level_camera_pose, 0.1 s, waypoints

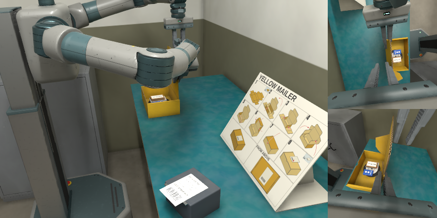R 38 445 1230, -18 71 68, 97 1 24, 8. L 58 336 1304, 0 100 0, -97 0 -24, 23. Base. Camera 612, -2 44 90, 100 5 0
R510611557482571568597501524008 L514584576500600500403500476023 B500500500

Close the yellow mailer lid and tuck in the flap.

R509611558483571569597500524007 L507585574500600500403500476038
